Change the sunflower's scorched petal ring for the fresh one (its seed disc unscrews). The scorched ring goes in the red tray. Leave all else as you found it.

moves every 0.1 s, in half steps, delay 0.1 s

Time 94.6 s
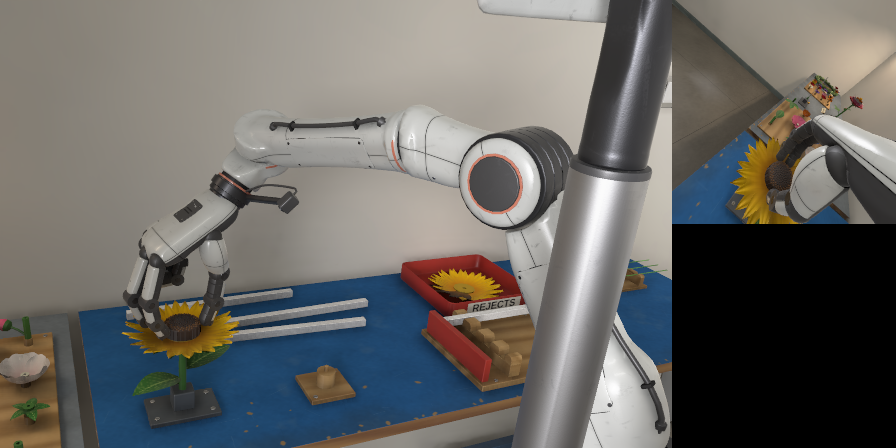C521 R448629466500600500414500450050t521530677i533601678m509602678r486558593l470555585e551550418

R503498497500548502500t501507499i500498499m500497499
R502496499501550502500t501519497i499493498m500491498r499500497l501501497
R502496499502548500500t502529493i498488497m500486496r499500496l501501496
R500496498502544500500t503529492i498486496m499485495r500500496
R500496500504528501500t507530493i498485497m499484495r500500496l501501496
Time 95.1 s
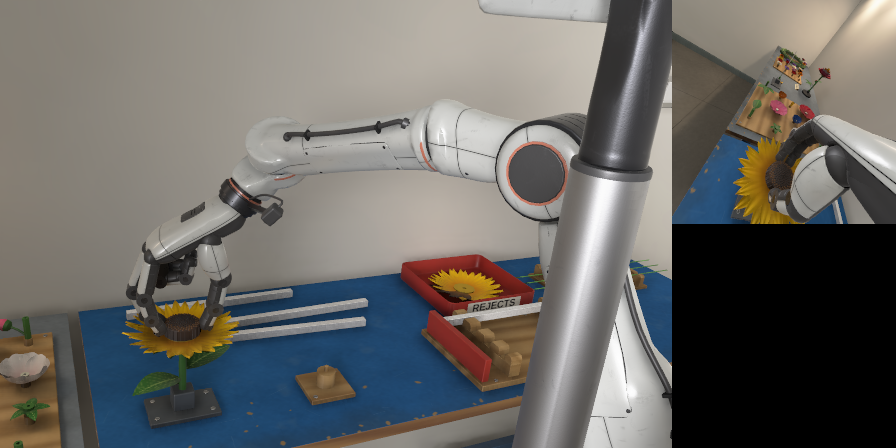C521 R448630465501600499400500491045t517534676i534598678m510602678r486558590l470556581e559544408

Rt511529493m499483495r500501496
R501496504501504502500i498487497r500501496l501501497
Rt513530492i497488497r500501496l500501497
hold
Rt511523495i498491498m499488496l500500498
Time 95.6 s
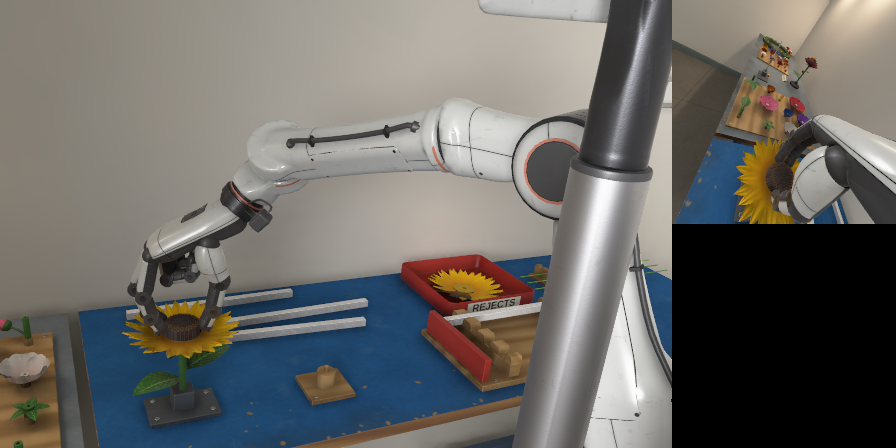C521 R448630465500600500400500499044t515533676i535596678m510601678r486558584l470558576e560543407

R501494502t503508499i499497499m499496499r500500501l500500501
Rt499500500i501500500m500501500r500500502
R501492502t499499500i500501500m500501500
R503488503t500498500i500502500m500502500
R504476501t500498500i499502500m500502500
R502464499500500498500t501494500i500507500m500506500r500500501l501499501
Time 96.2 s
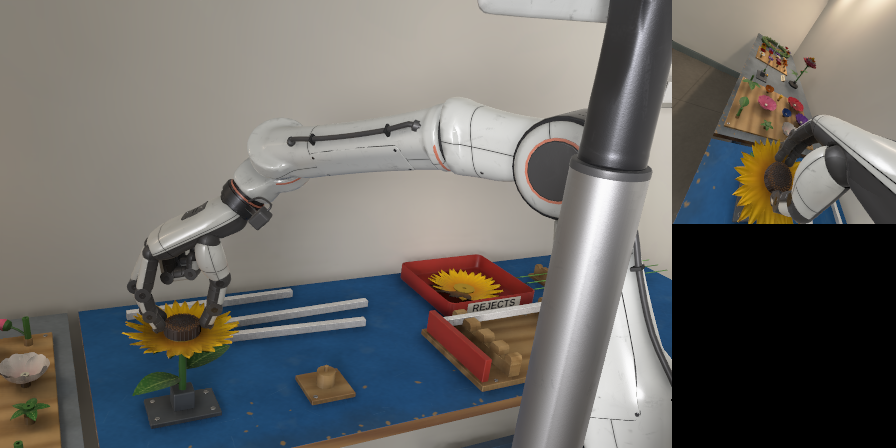C521 R448628465499600500400499500049t514531676i535599678m510603678r486558585l469558577e561543407

R503446497504494499500t504490500i499512500m500510500r500500503l501498504
R508432494510488502500t505486500i499516500m499514500r499501504l501498504
R515428489515482506500t505484500i499517500m499516500r499501504l500499505
R520434484519478505500t503483500i500517500m499517500r500500503
R525444481519476505500t502483500i500517500m500517500r500500503
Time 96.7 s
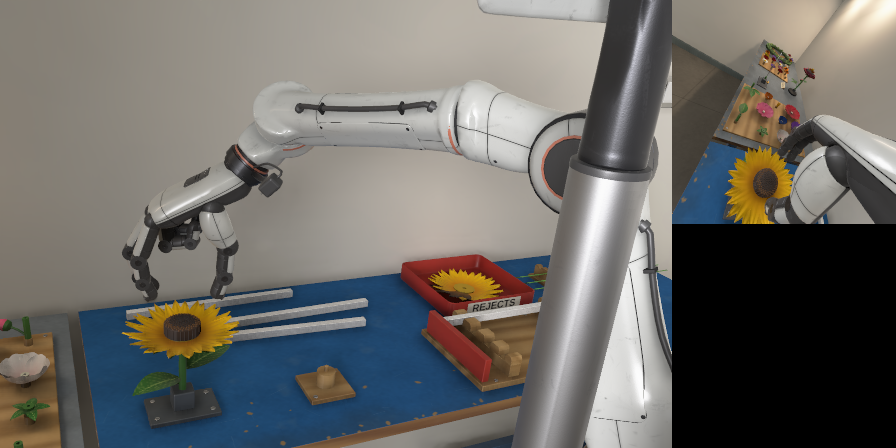C521 R450612464497600509401497489085t520514676i534619678m509621678r486559590l470556582e566541402

R529450480519474505500t501483500i500517500m500517500r500499502l501499502
R534456478521474505500t501484500i499513500m500517499r500499502
R537462476521474507500t500485499i500515499m500514500
R542468473519474507500t500490499m500509500r500499501
R546470472519474505500i500506499
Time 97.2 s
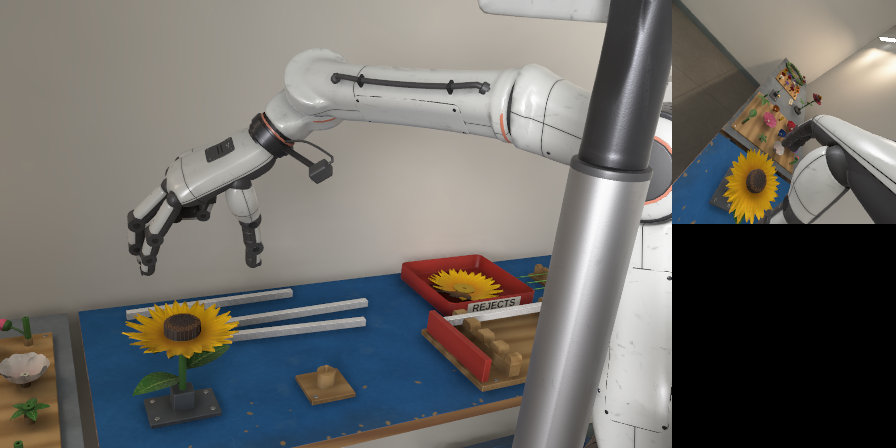C521 R457600459486595527406496465136t521487676i534646678m509647678r486558593l470555585e578538393

R550472471519476505500
R553472470519476505500
R551474469516478502500
R545478474512482501500
R529486484506490501500
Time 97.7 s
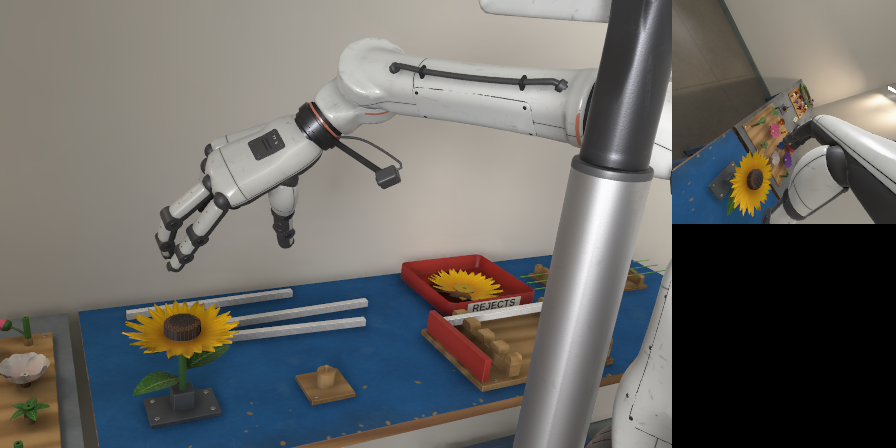C521 R470592452474588540417500444136t521484675i534648677m509649678r486557594l470555585e591538381

hold
hold
hold
hold
hold
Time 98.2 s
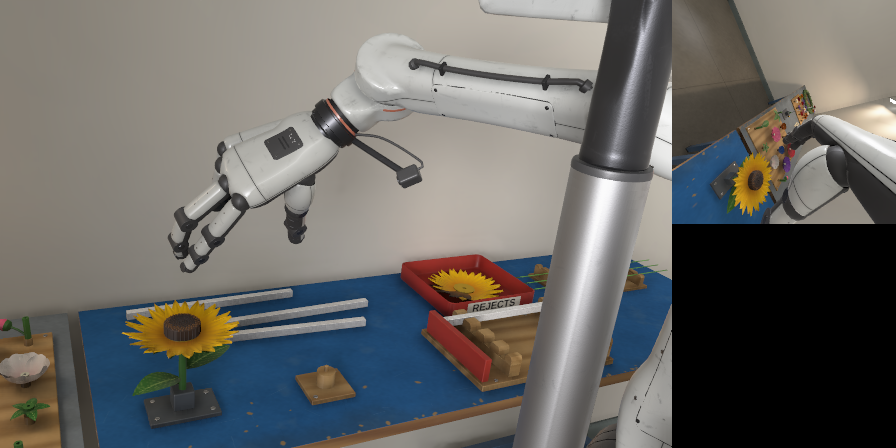C521 R472591451472587540418501442136t521484675i534648677m509649678r486557594l470555585e592538381

R503498503
hold
R503498503
hold
hold
hold
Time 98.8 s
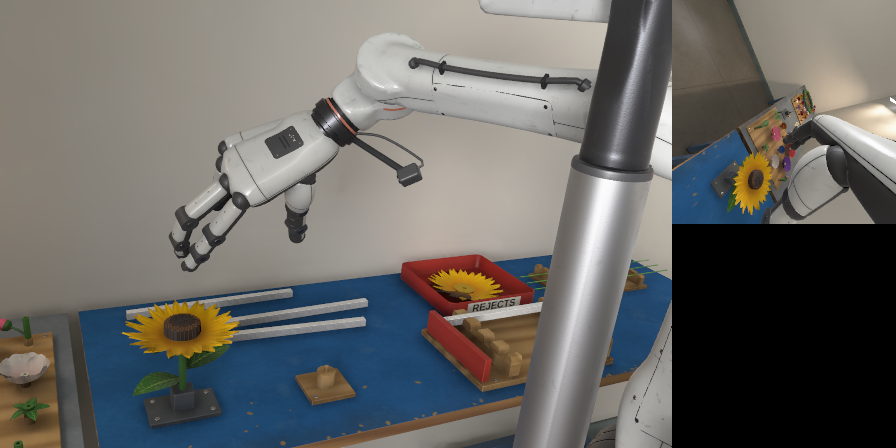C521 R472591452472587540418501442136t521484675i534648677m509649678r486557594l470555585e592538381

hold
hold
hold
hold
hold
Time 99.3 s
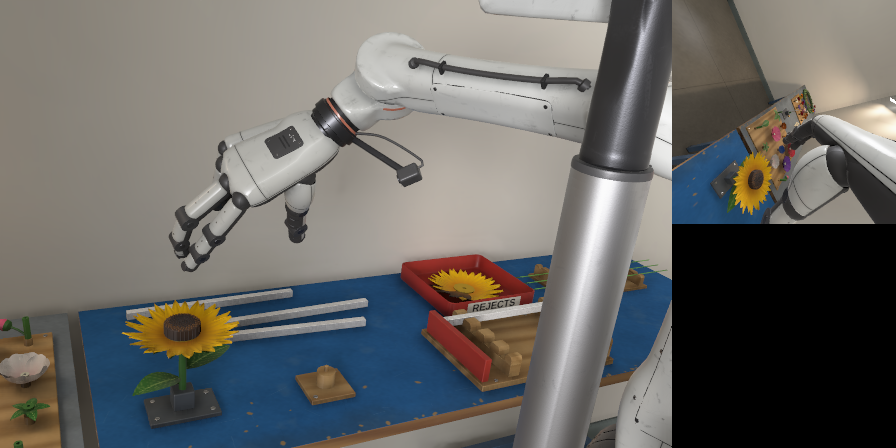C521 R472591452472587540418501442136t521484675i534648677m509649678r486557594l470555585e592538381

done
